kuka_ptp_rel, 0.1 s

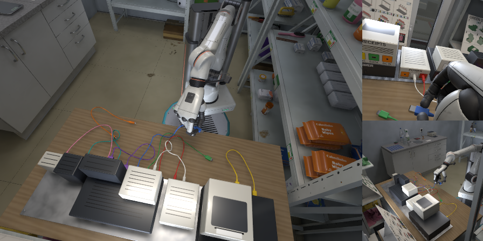R joints 37 -21 118 -2 50 -2, 482 -231 147, 24 20 -95, 67 -74 1, 1, tips 23 51 154, 25 83 158, 9 64 89, -14 61 79, -31 60 72. Torso joints 284. Base. Camera 854 -434 810, -54 18 -82, 24 97 5

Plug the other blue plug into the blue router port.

PTP_REL {A1 -0.81, A2 0.50, A3 -2.44, A4 -6.35, A5 3.12, A6 5.71}
GRIP(0.0)
